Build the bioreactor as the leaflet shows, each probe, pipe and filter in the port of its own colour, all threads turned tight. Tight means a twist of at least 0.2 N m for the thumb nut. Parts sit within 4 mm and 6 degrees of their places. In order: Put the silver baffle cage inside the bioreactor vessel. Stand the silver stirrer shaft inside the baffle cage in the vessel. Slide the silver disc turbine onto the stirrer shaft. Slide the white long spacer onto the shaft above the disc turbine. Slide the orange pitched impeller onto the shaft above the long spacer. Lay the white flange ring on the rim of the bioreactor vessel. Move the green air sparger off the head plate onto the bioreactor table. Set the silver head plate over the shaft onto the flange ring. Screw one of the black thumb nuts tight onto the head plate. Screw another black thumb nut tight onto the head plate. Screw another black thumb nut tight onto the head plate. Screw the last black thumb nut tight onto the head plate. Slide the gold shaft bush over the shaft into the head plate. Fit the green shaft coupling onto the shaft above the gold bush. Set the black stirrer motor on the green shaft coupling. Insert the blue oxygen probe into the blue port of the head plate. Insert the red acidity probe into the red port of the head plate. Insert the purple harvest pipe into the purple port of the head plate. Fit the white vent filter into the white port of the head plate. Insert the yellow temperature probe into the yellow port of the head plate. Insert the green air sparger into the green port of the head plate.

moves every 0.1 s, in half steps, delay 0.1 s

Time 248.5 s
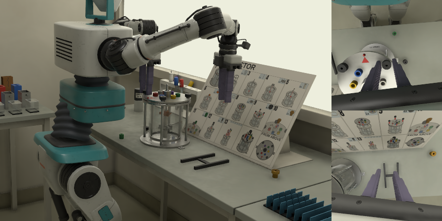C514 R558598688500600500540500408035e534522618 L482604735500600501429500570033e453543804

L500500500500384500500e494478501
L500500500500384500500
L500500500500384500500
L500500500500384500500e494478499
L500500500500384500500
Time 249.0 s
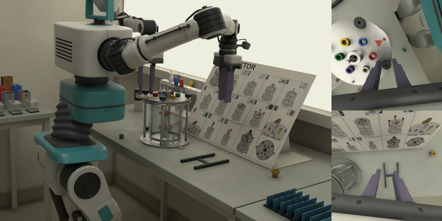C514 R558598688500600500540500408035e534522618 L482604735500600501406500467033e452538803

L500498498498384500500
L500500500500384500500e494480499
L500500500500384500500
L500500500500386500500e492474497
L498500500500386500500
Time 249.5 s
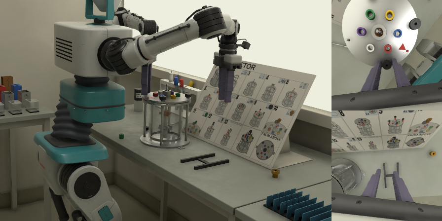C514 R558597688500600500540500408035e534522618 L483604735500600500488500401033e450532803

L500500500500384500500
L500500500498384500500e491472493
L500500500498384500500
L500500500500406500500
L500500500500452500500
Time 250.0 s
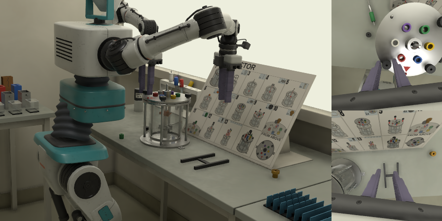C514 R558597688500600500540500408035e534522618 L482604735500600500583500444033e448525801

hold
hold
L500500500500502500467
hold
L500500500500500500500
hold
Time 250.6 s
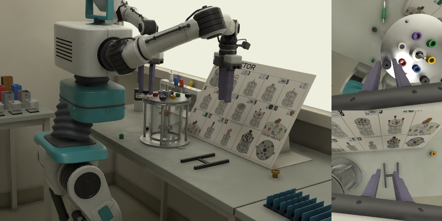C514 R558598688500600500540500408035e534522618 L482604735500600500593500463033e448524801

hold
hold
L500500500500504500500
L500500500500538500500
L500500500500578500500
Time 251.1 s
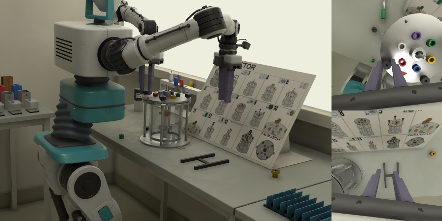C514 R558598688500600500540500408035e534522618 L482604735500600500591500458025e448524801

L500500500500602500500e506520505
L500500500500612500500
L500500500500614500500
L500500500500616500500
L500500500500616500500e508520501
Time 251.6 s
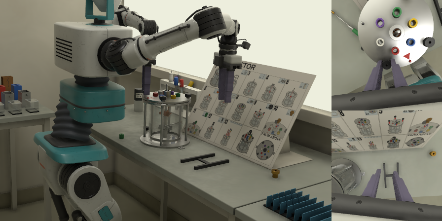C514 R558598688500600500540500408035e534522618 L482604735500600500514500401025e449530802

L500500500500616500500
L500500500500616500500
L500498500500616500500
L500498500500616500500e506516499
L500498500500616500500
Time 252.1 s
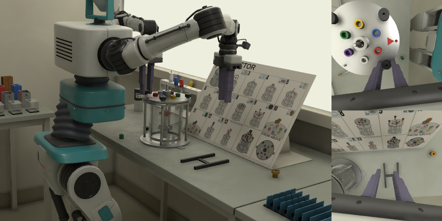C514 R558598688500600500540500408035e534522618 L482604735500600500417500444025e451537803

L500498500500616500500
L500498500500616500500
L500498500500616500500e504514498
L500498500500616500500
L500498500500616500500
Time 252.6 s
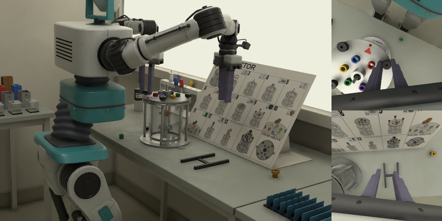C514 R558598688500600500540500408035e534522618 L482604735500600500413500549025e453542803

L500498500500616500500e504514498
L500498500500616500500
L500498500500616500500
L500498500500616500500
L500498500500616500500e502510498
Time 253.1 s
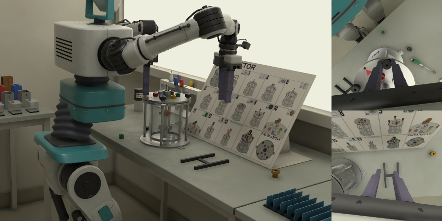C514 R558598688500600500540500408035e534522618 L483604735500600500505500600025e453547804

L500498500500616500500
L500498500500610500500
L500498500500572500500
L500498500500526500500
hold
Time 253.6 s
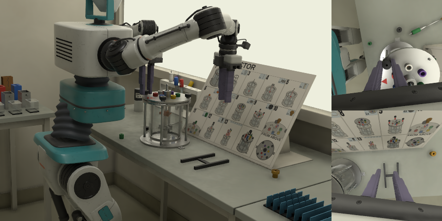C514 R558597688500600500540500408035e534522618 L482604735500600500580500561025e454551803

L500498500500500500500
L500498500500500500510
L500498500500500500508
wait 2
L498500500500498500500
L500500500500480500500
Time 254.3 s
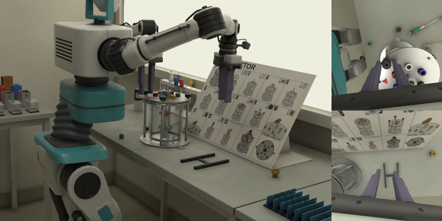C514 R558598688500600500540500408035e534522618 L483604735501600500580500561033e454551803

L500500500500456500500
L500500500500426500500e498488502
L500500500500402500500
L498500500500390500500
L500500500500388500500e496480502
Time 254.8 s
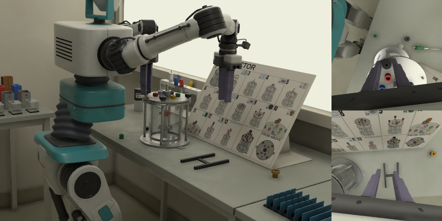C514 R558597688500600500540500408035e534522618 L482604735501600500528500596033e454549803

L500500500500388500500
L500500500500388500500
L500500500500388500500
L500500500500388500500e496482502
L500500500500388500500
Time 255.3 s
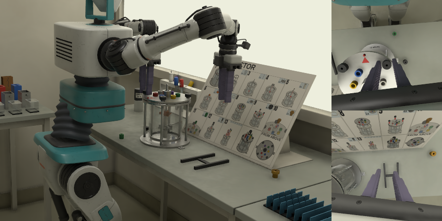C514 R558598688500600500540500408035e534522618 L482604735500600501429500570033e453544803

L500500500500388500500
L500500500500390500500e494478501
L500500500500390500500
L500500500500388500500
L500500500500388500500
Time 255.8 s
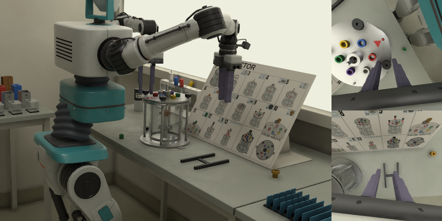C514 R558597688500600500540500408035e534522618 L482604735500600500404500472033e452539803

L500500500500388500500e494478499
L500500500500388500500
L498500500500388500500
L500500500500388500500e492476497
L500498500500390500500
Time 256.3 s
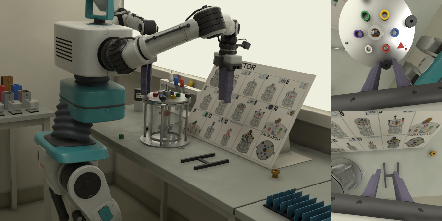C514 R558598688500600500540500408035e534522618 L482604735500600500479500402033e451534803

L500498498500390500500
L500500500500388500500
L500500500498388500500e490474495
L500500500498388500500
L500500500500394500500
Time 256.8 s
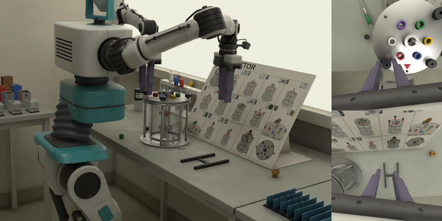C514 R558597688500600500540500408035e534522618 L482604735500600500575500434033e449527801

L500500500500432500500
L500500500500474500500
hold
hold
L500500500500502500467
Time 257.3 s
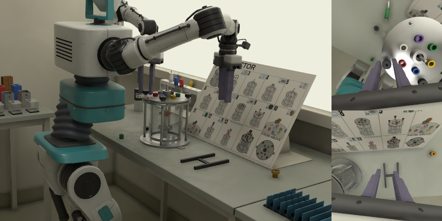C514 R558598688500600500540500408035e534522618 L482604735500600500596500471033e448524801

hold
hold
hold
hold
hold
L500500500500504500500
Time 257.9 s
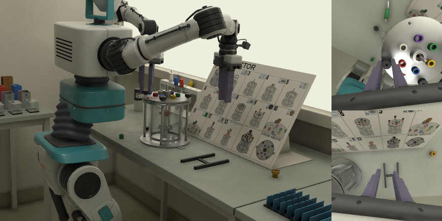C514 R558598688500600500540500408035e534522618 L482604735500600500595500470025e448524801

L500500500500530500500
L500500500500562500500e502510504
L500500500500590500500
L500500500500608500500
L500500500500614500500
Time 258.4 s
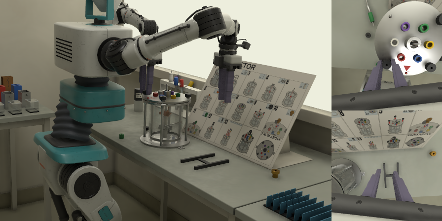C514 R558598688500600500540500408035e534522618 L482604735500600500567500425025e448526801

L500500500500616500500e505522507
L500500500500616500500
L500500500500616500500
L500500500500616500500e506520503
L500500500500616500500
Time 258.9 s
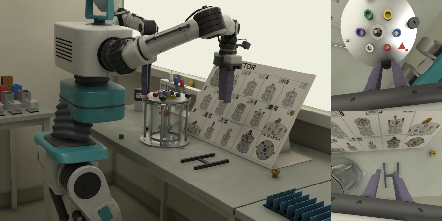C514 R558597689500600500540500408035e534522618 L482604735500600500463500407025e450534803

L500500500500616500500
L500500498500616500500
L500500498500616500500e506516499
L500500498500616500500
L500500498500616500500
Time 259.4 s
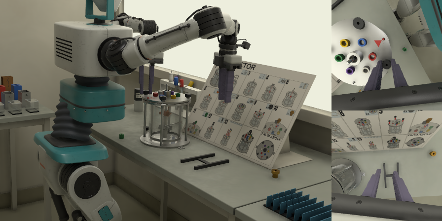C514 R558597689500600500540500408035e534522618 L482604735500600500400500491025e452539803

L500500498500616500500
L500500498500616500500e504514498
L500500498500616500500
L500500500500618500500
L500500500500618500500
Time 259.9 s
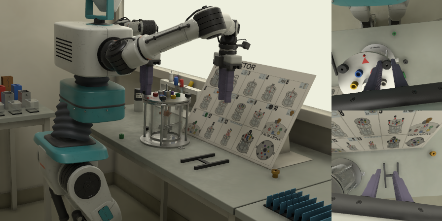C514 R558598688500600500540500408035e534522618 L482604735500600500447500585025e453544804

L500500500500618500500e502514500
L500502500500618500500
L500502500500618500500
L500502500500612500500
L500500500500574500500
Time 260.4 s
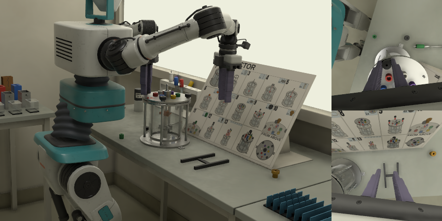C514 R558598688500600500540500408035e534522618 L482604735501600500552500585026e454549804

Le500494498
L500500500500506500500
hold
L500500500500504500500
L500500500500518500500
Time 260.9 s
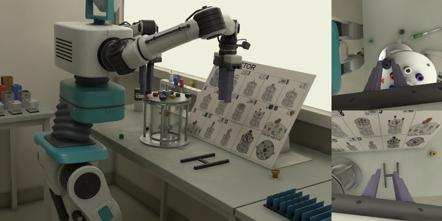C514 R558598688500600500540500408035e534522618 L482604735500600500569500572025e454550804

L500500500500532500500
L500500500500526500500
hold
hold
L500500500500500500525
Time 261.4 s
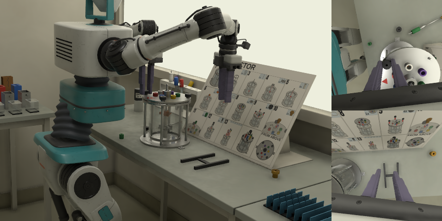C514 R558598688500600500540500408035e534522618 L482604735500600499580500560025e454551804

hold
hold
hold
L500498500
L500480500
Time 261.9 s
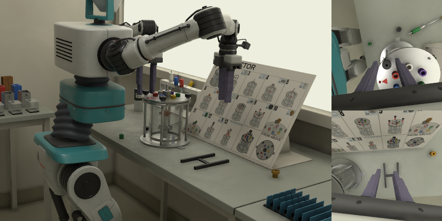C514 R558598688500600500540500408035e534522618 L482604735500600499580500560050e454551803

L500458502500498500500
L500458522500476500500
L501468546500450500500
L501480563500436500500e452482531
L501488566500430500500e440466534
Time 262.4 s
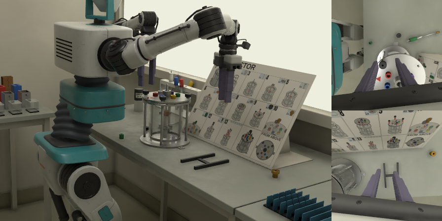C514 R558598688500600500540500408035e534522618 L483595742501600499562500578050e450546806

L499492566500428500500e438466530
L501494566502430500500e445482526
L501500564500430502500
L502506561500428500500
L499522546502430500500
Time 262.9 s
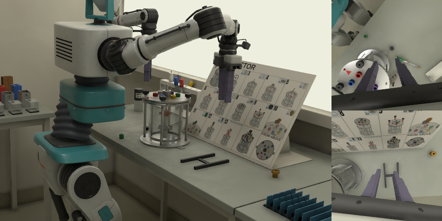C514 R558598688500600500540500408035e534522618 L483594760500600499498501600050e434541814

L499536528502430500500
L500552514500430500500
L502564504500428500500e493520505
L500566500502428500500e498516504
L500566500502430500500
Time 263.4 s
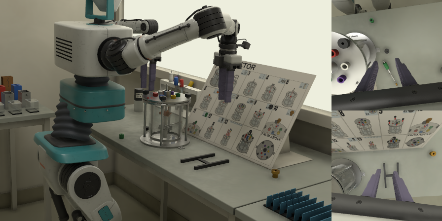C514 R558597689500600500540500408035e534522618 L483607766500600500435500576050e429546817

L500566500500430500500
L500566500500428500500
L500566500500428500500
L500566498500428498500
L500566500500428498500
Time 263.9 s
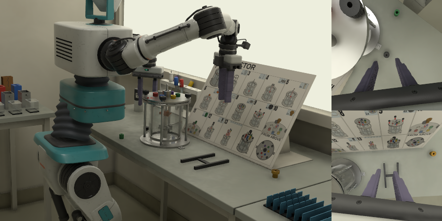C514 R558598688500600500540500408035e534522618 L483626766499600500402499518050e429554818

L500566500500430500500
L500560500500436500500
L500552500500444500500
L500532500500466500500
L500510500500488498500
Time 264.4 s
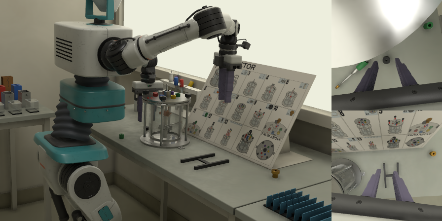C514 R558598688500600500540500408035e534522618 L483642766499600500408499460050e429563817

hold
hold
hold
hold
L500518500
L502536502
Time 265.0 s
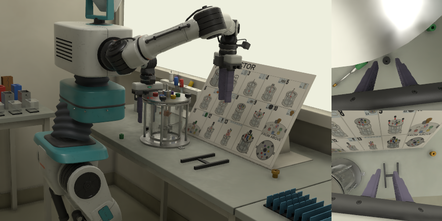C514 R558598688500600500540500408035e534522618 L483643766500600500409500458050e429564817

L502542502
L500538500
L500522500500500500500
L500508500
hold
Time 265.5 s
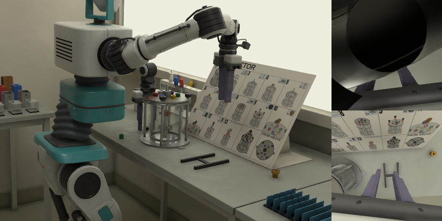C514 R558598688500600500540500408035e534522618 L483651766500600500409500458050e429569816

hold
L500498500500500500460
L500498500500500500460
L500500500500500500460
L500500500500500500460
L500500500500500500475
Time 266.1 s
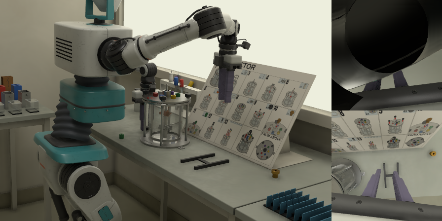C514 R558598688500600500540500408035e534522618 L483651766500600500409500458025e429569816

hold
L500496500
L500480500
L502460502500494500500
L510446505500470500500
L517444506500444502500
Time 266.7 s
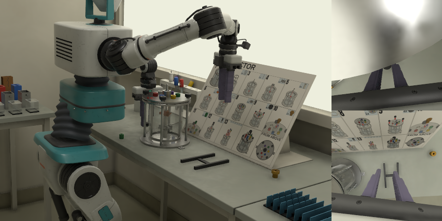C514 R558598688500600500540500408035e534522618 L483645766500600500412500453025e429567816

L521444508500432502500
L523446509500428500500e510478499
L523446509500428500500e508474501
L523446509500428500500e510476499
L523446509500428500500e512478497
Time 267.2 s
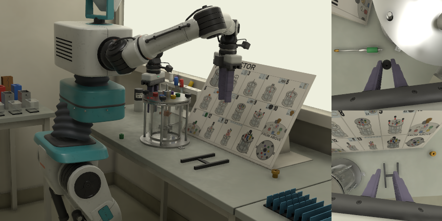C514 R558597688500600500540500408035e534522618 L489630768500600499459499409025e431561816

L523446509500428500500e515476496
L523448509500426500500
L523446509500426500500
L521446508500428500500
L521448506500428500500
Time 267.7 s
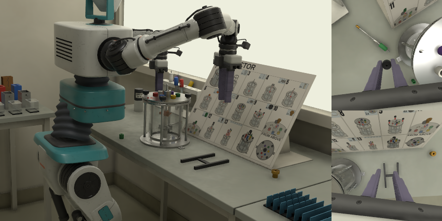C514 R558598688500600500540500408035e534522618 L496615771500600500528499404025e435554815

L522452498500428500500
L523456490500428500500e521470488
L522462482500426500500
L519466474500426500500
L518470464500428500500
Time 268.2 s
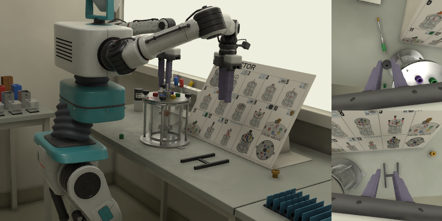C514 R558598688500600500540500408035e534522618 L502602768500600500583500444025e441547812

L519474454500428500500
L520478450500426500500
L518482450500430498500e533474471
L514494459498444498500
L511508471498458500500
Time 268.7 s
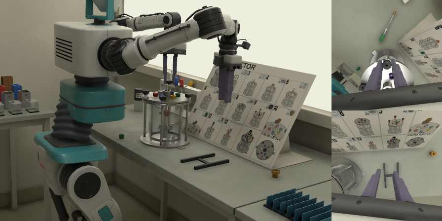C514 R558598688500600500540500408035e534522618 L507596756501600501600499508025e450541805

L505510487498478500500
L500504496500494500500
hold
L500500500
L502502500
L500514500
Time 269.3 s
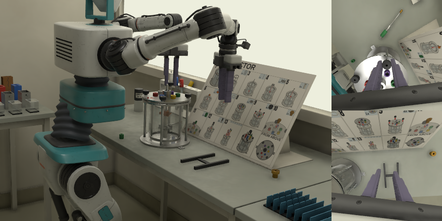C514 R558597688500600500540500408035e534522618 L508597753500600500598500522025e453541803

L498524502
L500526502
L500520500500506500500
L500510500500540500500
L500504500500580500500
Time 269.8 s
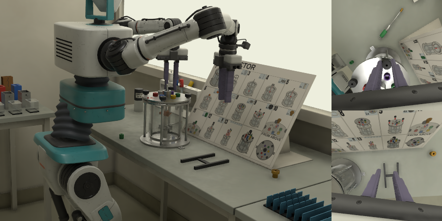C514 R558598688500600500540500408035e534522618 L508603753500600500598500520025e453544804

L500502500500604500500e502508500
L500502500500604500500
L500502500500566500500
hold
L498502500500504500500
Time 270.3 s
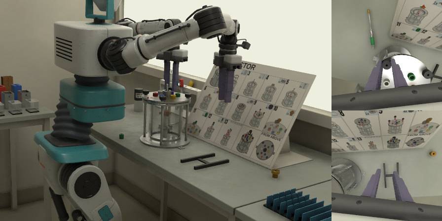C514 R558598688500600500540500408035e534522618 L508603753500600500584500445025e453546804

hold
hold
L498502500500528500500
L498502500500560500500
L500502500500588500500e500502500
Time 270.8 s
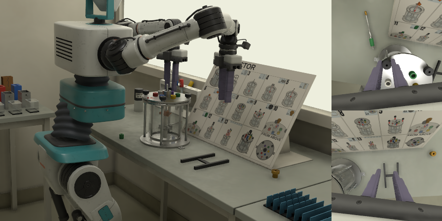C514 R558598688500600500540500408035e534522618 L508603753500600500577500437025e453546804

L500502500500606500500
L500502500500614500500
L500502500500616500500
L500502500500616500500
L500502500500616500500e502502498
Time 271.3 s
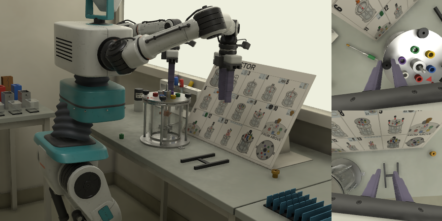C514 R558598688500600500540500408035e534522618 L508603753500600500490500400025e454548804

L500502500500616500500
L500502500500616500500
L500502500500616500500
L500502500500616500500e500502500
L500502500500616500500
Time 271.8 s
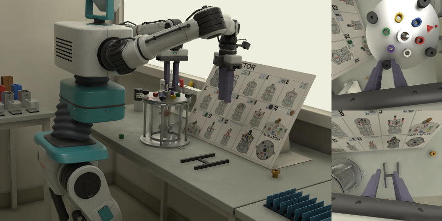C514 R558597688500600500540500408035e534522618 L508603753500600500407500464025e454550803

L500502500500616500500
L500502500500616500500
L500502500500616500500e500502500
L502502500500618500500
L502502500500618500500
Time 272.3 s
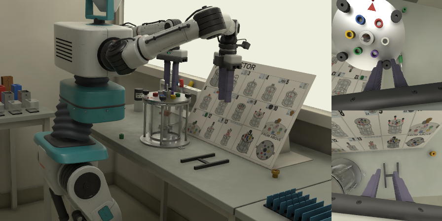C514 R558597688500600500540500408035e534522618 L508603753500600500426500567025e454551803

L502502500500616500500
L500502500500616500500e500500500
L500502500500616500500
L500502500500608500500
L500502498500566500500
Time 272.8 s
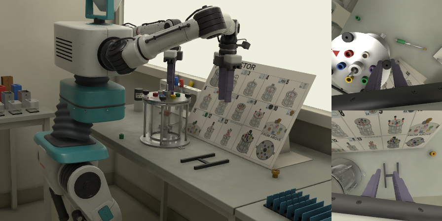C514 R558597688500600500540500408035e534522618 L508603753500600500528500596025e454552803

L500502498500522500500
L500502498500504500500
hold
L500502498500500500510
L500502498500498500508
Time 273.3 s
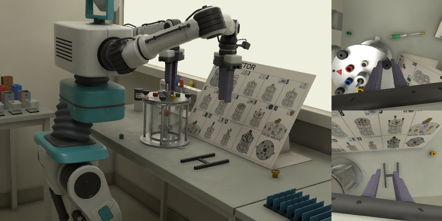C514 R558598688500600500540500408035e534522618 L508603753500600500555500583025e454552803

hold
hold
L500500500500496500500
L500500500500478500500
L500500500500452500500
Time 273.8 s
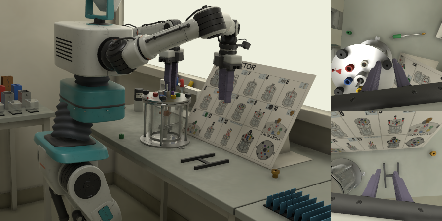C514 R558598688500600500540500408035e534522618 L508603753500600500552500585033e454552803

L502500500500424500500e496472502
L502500500500400500500
L500498500500390500500e496478502
L500500500500388500500
L500500500500388500500
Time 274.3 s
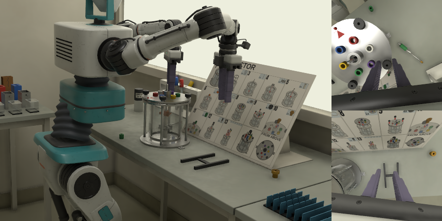C514 R558597688500600500540500408035e534522618 L508603753500600500471500596033e454548803

L500500500500390500500
L500500500500390500500e498488500
L500500502500388500500
L500498502500388500500
L500500500500388500500
